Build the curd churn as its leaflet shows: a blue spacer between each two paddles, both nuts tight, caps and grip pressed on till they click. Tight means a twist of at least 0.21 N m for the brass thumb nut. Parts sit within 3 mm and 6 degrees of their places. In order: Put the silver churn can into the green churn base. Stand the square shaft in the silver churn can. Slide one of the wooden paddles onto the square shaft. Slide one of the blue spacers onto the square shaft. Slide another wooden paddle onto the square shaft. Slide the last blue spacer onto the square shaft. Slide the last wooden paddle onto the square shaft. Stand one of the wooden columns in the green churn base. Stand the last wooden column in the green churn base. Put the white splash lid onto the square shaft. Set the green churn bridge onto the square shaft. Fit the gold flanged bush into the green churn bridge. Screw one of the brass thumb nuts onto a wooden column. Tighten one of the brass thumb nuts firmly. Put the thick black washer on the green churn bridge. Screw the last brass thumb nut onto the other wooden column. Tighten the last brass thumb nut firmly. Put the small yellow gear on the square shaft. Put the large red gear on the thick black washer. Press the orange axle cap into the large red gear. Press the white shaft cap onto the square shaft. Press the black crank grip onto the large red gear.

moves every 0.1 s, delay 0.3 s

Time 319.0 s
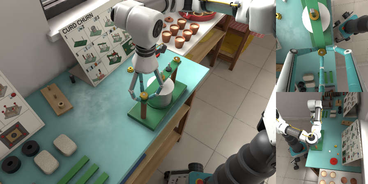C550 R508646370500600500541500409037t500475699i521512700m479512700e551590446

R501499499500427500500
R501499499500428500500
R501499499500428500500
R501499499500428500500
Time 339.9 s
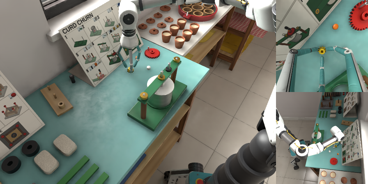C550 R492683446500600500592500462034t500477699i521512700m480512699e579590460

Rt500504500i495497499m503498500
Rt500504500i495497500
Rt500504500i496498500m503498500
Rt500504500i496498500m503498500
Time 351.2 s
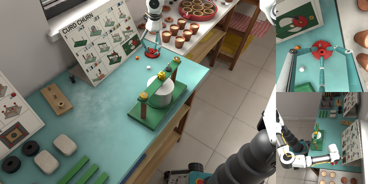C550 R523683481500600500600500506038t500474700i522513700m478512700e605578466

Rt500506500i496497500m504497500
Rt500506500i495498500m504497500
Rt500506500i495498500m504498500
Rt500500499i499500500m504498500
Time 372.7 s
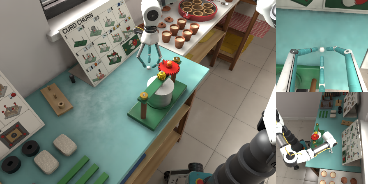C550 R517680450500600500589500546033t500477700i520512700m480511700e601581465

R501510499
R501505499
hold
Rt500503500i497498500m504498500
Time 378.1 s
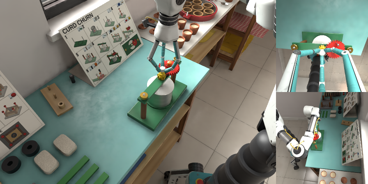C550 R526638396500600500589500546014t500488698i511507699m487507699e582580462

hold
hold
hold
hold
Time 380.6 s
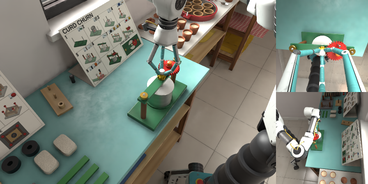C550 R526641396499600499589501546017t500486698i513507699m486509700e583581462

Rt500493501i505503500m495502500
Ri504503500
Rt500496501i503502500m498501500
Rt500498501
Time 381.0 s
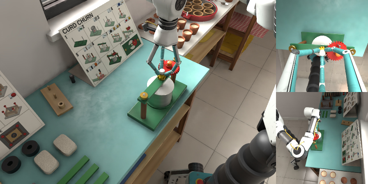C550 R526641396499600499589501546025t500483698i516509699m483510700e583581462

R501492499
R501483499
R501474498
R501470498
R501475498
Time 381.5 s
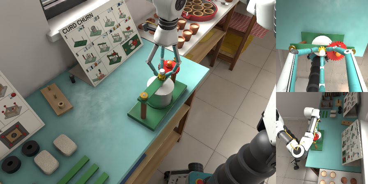C550 R526640396499600499589501546032t500478700i519511699m481511700e583581462

R501484499
hold
hold
hold
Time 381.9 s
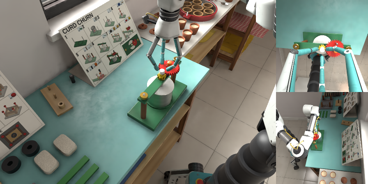C550 R526633396499600499589501546032t500478700i519511699m481511700e581579462

hold
B500501502
B502503514
B504508532
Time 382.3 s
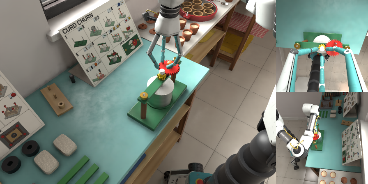C550 R526631396499600499589501546032t500478700i519511699m481511700e581579462

B506511546
B506513551
B505511545
B504508530
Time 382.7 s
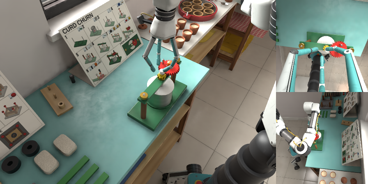C550 R518631387499600499585501553032t500478700i519511699m481511700e567579457

R503499501500500500500 B503503515
B504502517
B507504532
B509508546
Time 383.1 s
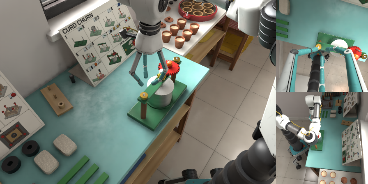C550 R510631373500600500579500561032t500478700i519511699m481511700e552579449

B510509550
B509509544
R503497496 B507506528
hold
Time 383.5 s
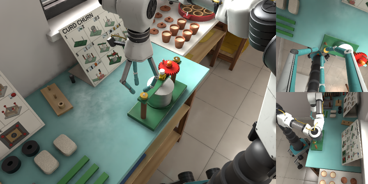C550 R501632364500600499573501568032t500478700i519511699m481511700e539579443

hold
hold
hold
hold
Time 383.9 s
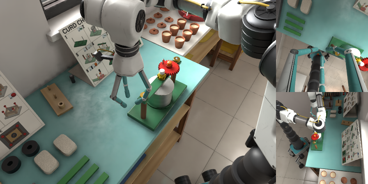C550 R496631353500600500568500573032t500478700i519511699m481511700e525579434

hold
hold
hold
hold
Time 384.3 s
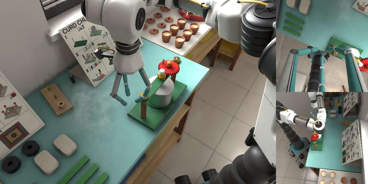C550 R496631354500600499568501573032t500478700i519511699m481511700e525579435

hold
R495492503
R488487509501501500500t500499500i501501501
R473489519502502499500
R461496528504502498500
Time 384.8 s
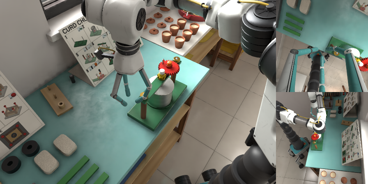C550 R496631354500600499568501573032t500478700i519511699m481511700e525579434

R451506535504503498500
R446514539505503498500m499500500
R445520540504503499500
R444522540505502499500
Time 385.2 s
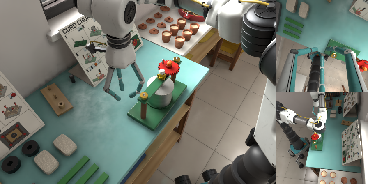C550 R489628359501600501569499572033t500477700i520512700m481511700e525578435

R444524540505502500500
R444524540505503500500t500499500
R445525541504503500500
R445525541504503500500
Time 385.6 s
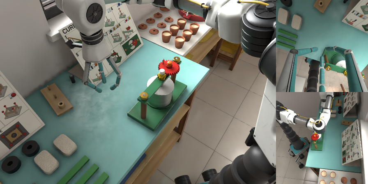C550 R469635373504600506571493570034t500477700i520512700m480511700e524580433

R445525541505502500500
R444524540505502500500i501500500m499501500
R444524540505502500500
R445523539505503500500
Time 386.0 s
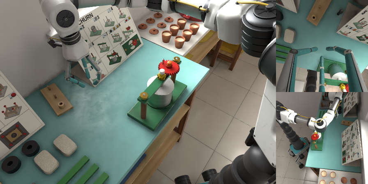C550 R451643387506599509573489567034t500476700i520512700m480511700e519582429

R451521535505502500500
R457521531504502500500
R464525531504502500500
R469530535504502501500
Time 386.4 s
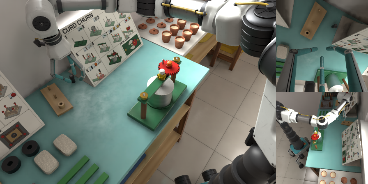C550 R433651400508599514575485564036t500476700i521512700m479512700e510584421

R480536541
R490539546
R500535544502500501500
R504528537
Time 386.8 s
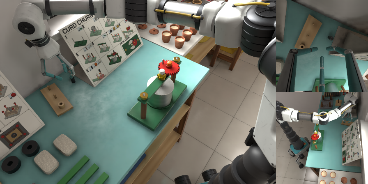C550 R423658409510598516576482562036t500476700i521512700m479512700e504585414

R505516523
hold
hold
R502499500
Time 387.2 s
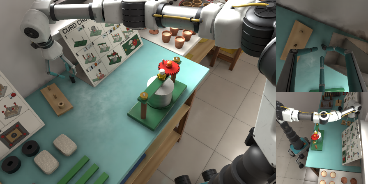C550 R420671424510598518576481562036t500476700i521512700m479512700e503588411

hold
hold
hold
hold
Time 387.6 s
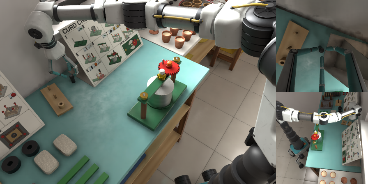C550 R421673426509598519576481562036t500476700i521512700m479512700e504588412

hold
R503497498
hold
hold
R502498499
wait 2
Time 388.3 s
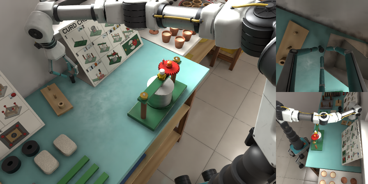C550 R421672426509598519576481562036t500476700i521512700m479512700e504588412

hold
R502505499
R503512499
R503516500
R503514501
R503509501
hold
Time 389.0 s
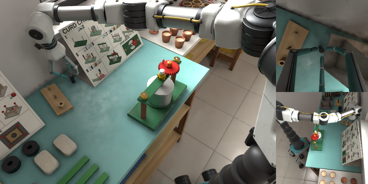C550 R421675426509598519576481562036t500476700i521512700m479512700e504589411

R502501499
Rt500503500i497499500m503498500
Rt500505500i495497500m505497500
Rt500505500i495497500
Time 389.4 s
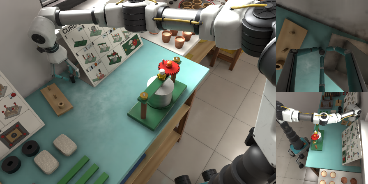C550 R421678427509598519576481562036t500476700i521512700m479512700e504590411

Rt500505500i495497500m505497500
Rt500505500i495497500m505497500
Rt500505500i495497500m505497500
Rt500503499i495498498m504497498
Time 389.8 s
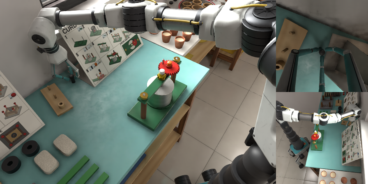C550 R421678427509598519576481562025t500481700i516509700m484509700e504591411

Rt500510496i486492494m514492494
Rt500517493i478487490m522487490
Rt500520493i476486489m525486489
Rt500518493i476486489
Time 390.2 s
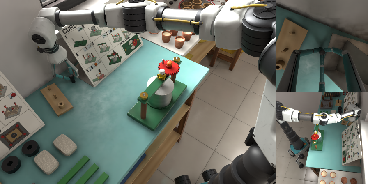C550 R421678427509598519576481562019t500484700i513508700m486508700e504591411

hold
hold
R502486493t500517494
R502474486
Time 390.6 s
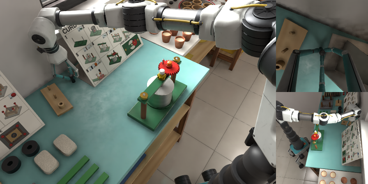C550 R421678427509598519576481562017t500486698i513508699m487508699e504591411

R504461473
R507455463
R513455460
R519457463
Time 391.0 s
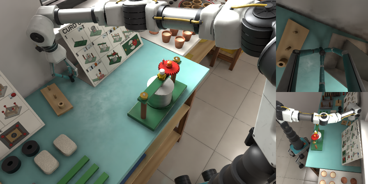C550 R421673423509598519576481562017t500486698i513508699m487508699e505589412

R528462474
R535466484
R541472494
R546477498
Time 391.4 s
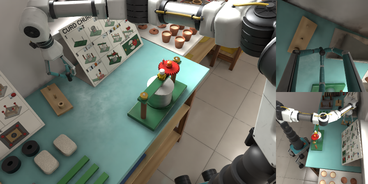C550 R425661413509598519576481562017t500486698i513508699m487508699e506586416

R554480501
R561480501
R567479502
R570479502
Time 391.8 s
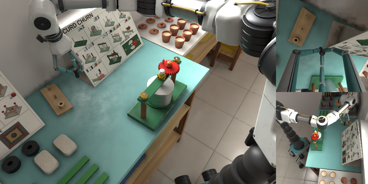C550 R437652410508598519576481562017t500486698i513508699m487508699e514583425

R570479501
R570478501
R570477501i475485488
R570476501
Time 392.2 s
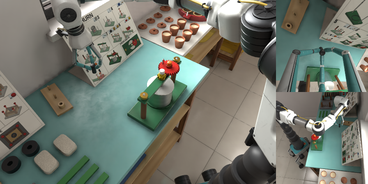C550 R460646411508598519576481562017t500486698i513508699m487508699e533578440

R570475501m525487489
R569475502
R568474502
R568474501e561473511
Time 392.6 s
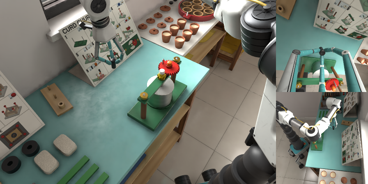C550 R482639412508598519576481562017t500486698i512508699m487508699e550570448

R569475501e565475508
R569476501e567477504
R569481501e572478501
R567485501e572479496
